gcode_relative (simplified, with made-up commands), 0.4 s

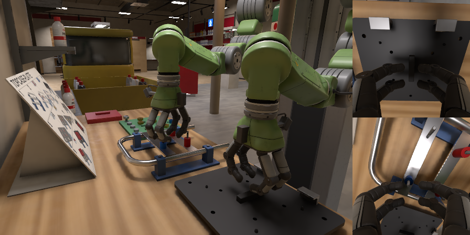R 572 13 74, 1 0 -100, -91 -41 -1, 28, tips 18 -22 130, 18 22 131, -18 22 130, -18 -22 130. L 491 249 41, 0 0 -100, 0 100 0, 24, tips 18 20 131, 18 -20 131, -18 -20 131, -18 20 131. Base. Camera 818 536 302, -44 -85 -28, -89 46 0

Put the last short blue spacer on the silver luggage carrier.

T1 G91 G1 X-44.4 Y-77.8 Z15.2 A0.1 B-0.1 C8.4 S28.1
T2 G91 G1 X-0.4 Y-0.3 Z0.3 A0.0 B0.0 C0.0 S23.7
